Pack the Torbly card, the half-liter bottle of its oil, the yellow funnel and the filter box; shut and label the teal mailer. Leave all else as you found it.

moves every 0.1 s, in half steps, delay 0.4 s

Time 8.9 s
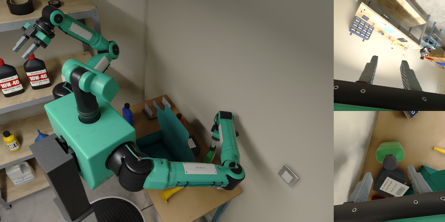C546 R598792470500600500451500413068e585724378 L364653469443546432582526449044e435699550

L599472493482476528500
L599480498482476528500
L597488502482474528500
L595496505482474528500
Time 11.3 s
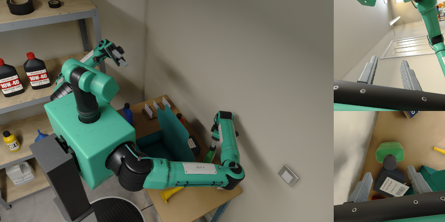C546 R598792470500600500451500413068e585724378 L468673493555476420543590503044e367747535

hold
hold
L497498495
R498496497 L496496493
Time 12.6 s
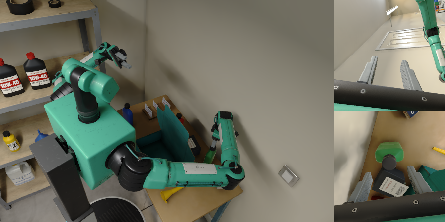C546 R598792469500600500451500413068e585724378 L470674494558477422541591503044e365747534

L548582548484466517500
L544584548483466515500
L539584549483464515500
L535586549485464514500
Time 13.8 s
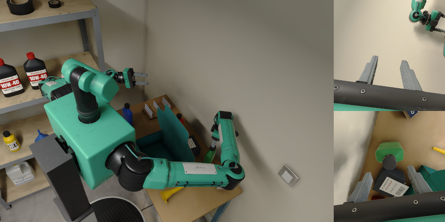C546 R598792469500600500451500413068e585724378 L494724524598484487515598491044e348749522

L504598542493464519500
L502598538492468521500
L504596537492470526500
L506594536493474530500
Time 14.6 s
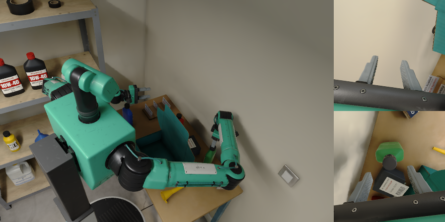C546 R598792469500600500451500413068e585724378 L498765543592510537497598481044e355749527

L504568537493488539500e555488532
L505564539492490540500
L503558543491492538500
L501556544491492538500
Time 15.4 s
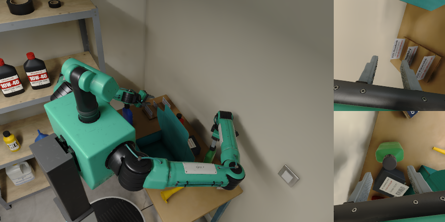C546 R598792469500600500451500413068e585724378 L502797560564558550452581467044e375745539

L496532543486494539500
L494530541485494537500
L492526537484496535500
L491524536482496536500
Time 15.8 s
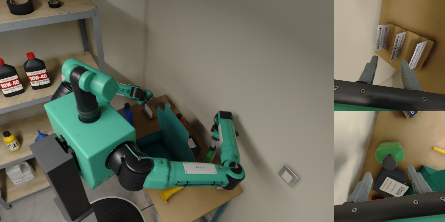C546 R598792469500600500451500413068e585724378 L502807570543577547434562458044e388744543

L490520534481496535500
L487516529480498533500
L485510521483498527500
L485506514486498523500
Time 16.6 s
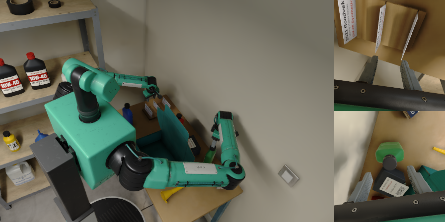C546 R598792469500600500451500413068e585724378 L499817585497596527417512446044e413742545

hold
hold
hold
hold
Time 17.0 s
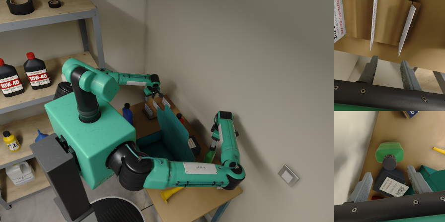C546 R598792469500600500451500413068e585724378 L497818587487597520416500445044e418742544

L500500500
hold
hold
hold
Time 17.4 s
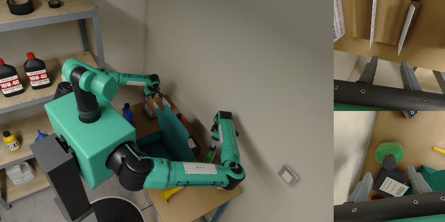C546 R598792469500600500451500413068e585724378 L497818587487597520416500445044e418742544

L525514515501502502500
L551534530501506502500
L559552527500508500500
L543562521
L521564511502504499500
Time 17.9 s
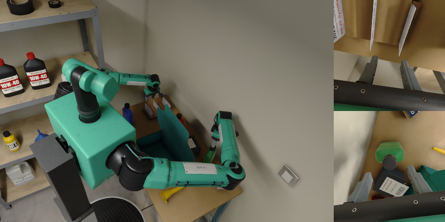C546 R598792469500600500451500413068e585724378 L497819588487597520416500445044e421742543

L504558502
L495534499
hold
L497498499
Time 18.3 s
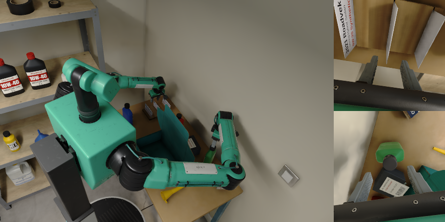C546 R598792469500600500451500413068e585724378 L508830593487597520414499449044e439746535

L498498497500500500460
L498498497500500500460
L498496497500500500460
L498496497500500500477
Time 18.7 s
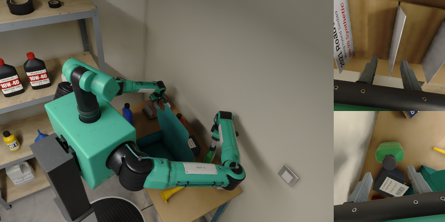C546 R598792469500600500451500413068e585724378 L508837594488597521414500450044e442748533

hold
hold
hold
hold
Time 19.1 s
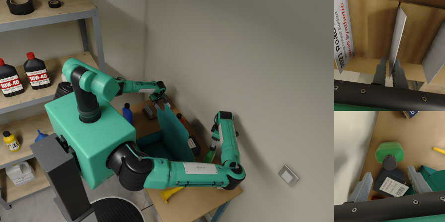C546 R598792469500600500451500413068e585724378 L508837594487597521414500450001e442748533

hold
hold
hold
hold
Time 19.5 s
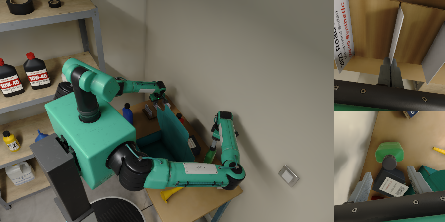C546 R598792469500600500451500413068e585724378 L508837594487597521414500449000e443748533

L497458495500498500500
L494420490497496499500
L481402476492486498500e444464543
L470406455485474498500
L459418436479468501500
L450430423478466502500
L445444414478466502500
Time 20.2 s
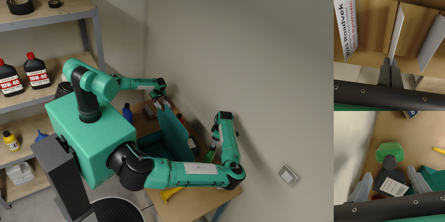C546 R598792469500600500451500413068e585724378 L507825591487598518416499446000e433744539

L441454407477466505500
L442466402477468505500
L449474397477466505500e444508501
L456480393476466507500
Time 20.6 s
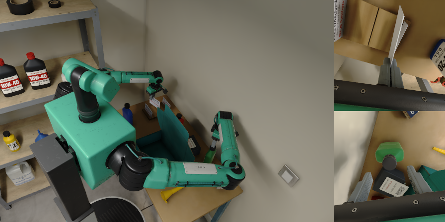C546 R598792469500600500451500413068e585724378 L497810577485599501431490428000e417741544

L465486388476468507500
L476492384476468507500
L486500382478466506500
L503508381478466506500
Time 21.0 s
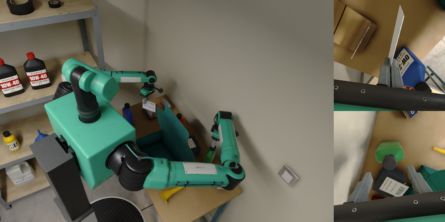C546 R598792469500600500451500413068e585724378 L487805556484597482450477417000e404743545

L512514382475466506500
L523518385475468506500
L528522389477468505500e512540474
L532524391479468504500
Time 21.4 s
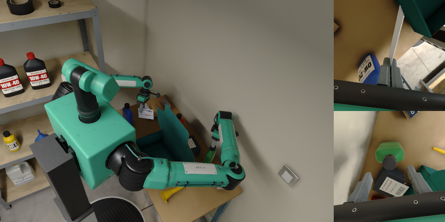C546 R598792469500600500451500413068e585724378 L484805532486592465472462412000e398749542

L533526393477468505500
L538526393475468506500
L542526397476468503500
L543528401476470503500
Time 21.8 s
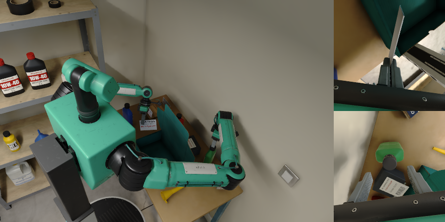C546 R598792469500600500451500413068e585724378 L490810509494585448493447415000e399757536

L543530398474470504500
L545530400474472507500
L543528406475474506500
L538524420482480504500
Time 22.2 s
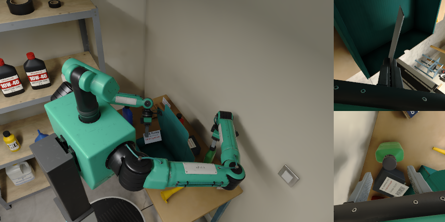C546 R598792469500600500451500413068e585724378 L498816488504574433513433427000e402768527

L528520438488486503500
L516510465
L503504486497498499500
hold
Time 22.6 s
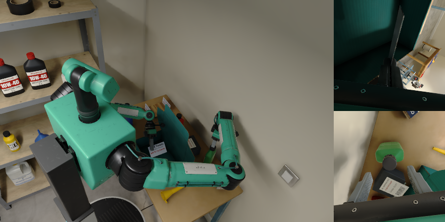C546 R598792469500600500451500413068e585724378 L508822468514562423528423443000e406778516

hold
hold
hold
L500498500
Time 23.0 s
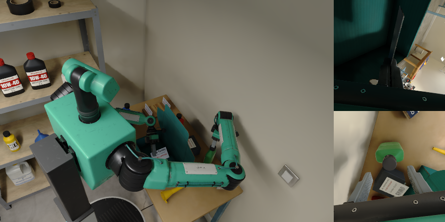C546 R598792469500600500451500413068e585724378 L510824464516560421530421446000e407780513

L498500501
L498500501
hold
hold
L500524500
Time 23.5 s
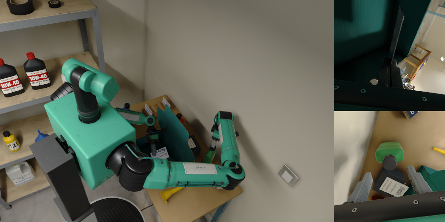C546 R598792469500600500451500413068e585724378 L510824464516560422530421446000e407780513

L504548502
L503562501e518510487
L500560500
L498552501
L497542499502500499524
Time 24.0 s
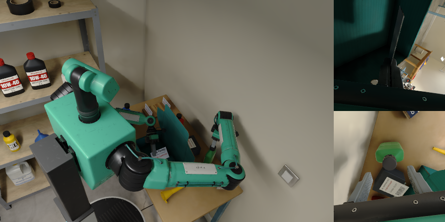C546 R598792469500600500451500413068e585724378 L510828464516560421530421446000e408781512

L499522498
L497508499
hold
hold
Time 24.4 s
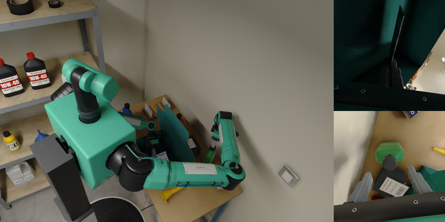C546 R598792469500600500451500413068e585724378 L511840465516560421530421447001e411783509

hold
R496520498500508500500 L494468525
R496542493500514500500 L489436544
R496556493500512500500 L492406537
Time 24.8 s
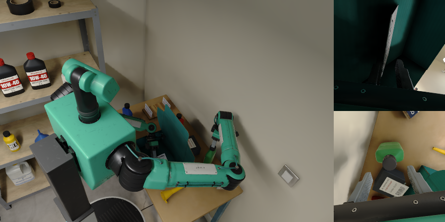C546 R598792469500600500451500413068e585724378 L511842465516560422530421446024e411784508

R496554498502508499500 L494396513498500501500
R497548499 L498402501
R499538498 L499420498
R499520498 L499454498
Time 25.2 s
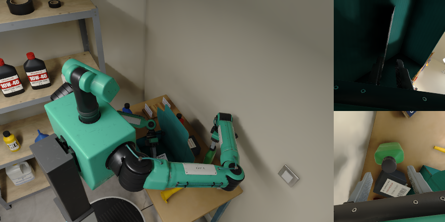C546 R598798468500600500445500416068e584727378 L510833470516560422530422446024e407780514

R499506498
hold
R497498499500500500464
hold
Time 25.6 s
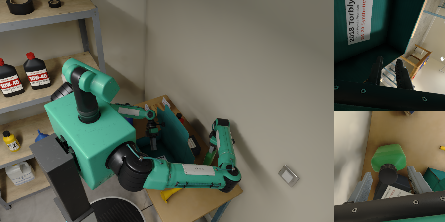C546 R598808468500600500444500417068e583731379 L509815471517560422531422446024e406776519

hold
hold
hold
hold
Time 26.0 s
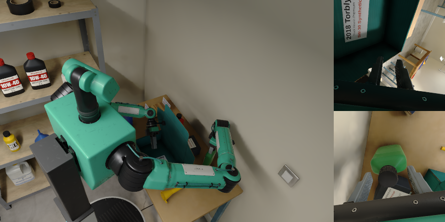C546 R598808468500600501444500417054e583731379 L509815471516560422531421446024e406777519

R495462491499502498500 L487494524504506491516
R490428480497504499500 L476492550507512481500
R479412459497508499500 L470490563510516475500
R464420433496512500500 L468490562513518471500
R457436411493514500500 L467486565513520468500e469472526
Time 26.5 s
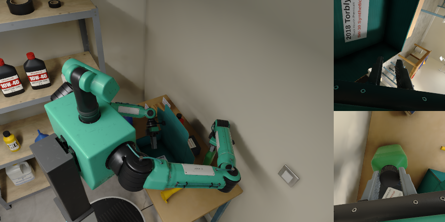C546 R598808468500600500444500417035e583730378 L509815471516560422530421446026e405776519

R453450404491514501500 L469486564513520468500
R451462404491514501500 L474484565515520470500
R447468406493514500500 L476482564513520471500
R439472408493514500500 L477480563513520471500
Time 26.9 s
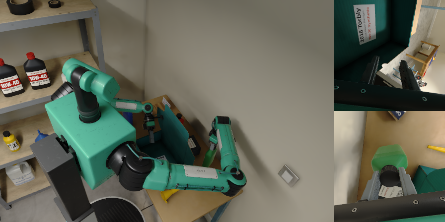C546 R593792458500600497438498422035e586723365 L504813485519563424508422438040e398771524

R430472412493514500500 L477480563513522471500
R416474427494512501500 L480478559512522469500
R406476445496512500500 L484476562512520469500
R396476472496512500500 L487478559512520469500
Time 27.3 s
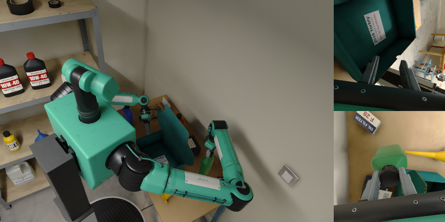C546 R583785438500600491430494428035e586720349 L499809498522565427482429432040e392766528

R394478499497512499500 L492478559513520471500
R395482531497510499500 L496478559513520471500
R401486553499508498500 L499478559512520469500
R413490572500508500500 L504476556512520469500
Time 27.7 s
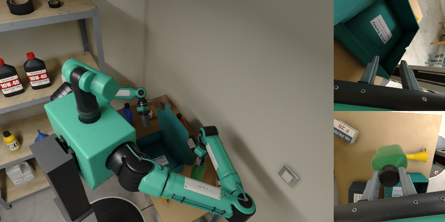C546 R565780425499599488424491435035e585719342 L495805511525566429457442431040e389763531

R422494580502508499500 L511474552512520469500
R428496586504508500500 L521470546513520468500
R435496589506506499500 L528470542513520468500
R441498592506506499500 L534468536515520470500
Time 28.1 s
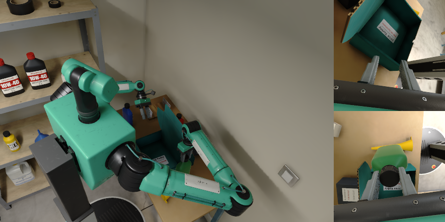C546 R545777432499599486420491441035e586724360 L495801524529566431436460435040e389760533

R445500594506506499500 L538468528513518471500
R447502598507504500500 L541470522511514477500
R450500598507504500500 L537474515510512482500
R453500599509504499500 L521482508505506490500
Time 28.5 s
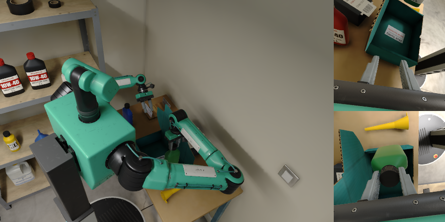C546 R531777451500599489417494445035e582729384 L500795534534565432420482443040e395759535

R455502600509504499500 L507492500
R457504599509504499500
R459502598507504500500
R465502585507504500500
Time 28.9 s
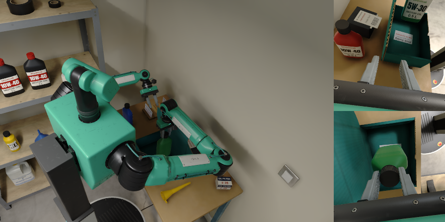C546 R520779472500600493415496448035e574731405 L508789539537564433413500451040e401758536

R476500561
R489498532
hold
R502496496
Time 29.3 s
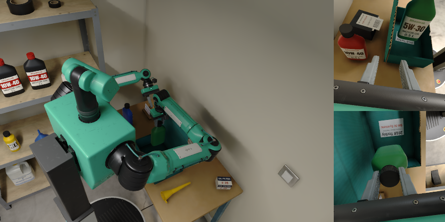C546 R511780494500600498413499451035e564731421 L508789539538564433413500451040e401758535

hold
hold
hold
R498524497
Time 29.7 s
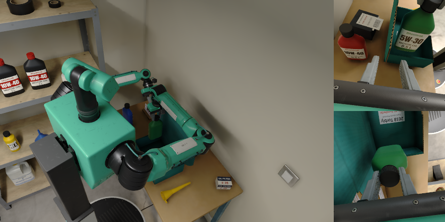C546 R509781501500600500413500451035e562731424 L508789539538564433413500451040e401758535

R497550495
R497568495
R500566496
R497564495
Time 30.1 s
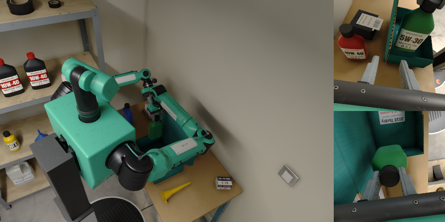C546 R509781501500600500413500451035e562732424 L508789539538564433413500451040e401758535

R498558497
R498550497
R501540495503500501500
R510522478513500506500
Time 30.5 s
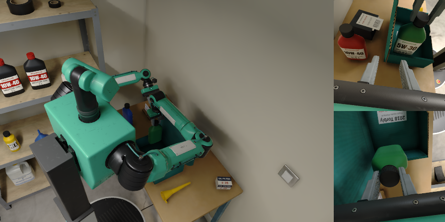C546 R509796500500600500413500451035e559739422 L508789539538564433413500451040e401758535

R522502463523500511500
R530496449529500517500
R530498442532500518500
R534504437527500517500
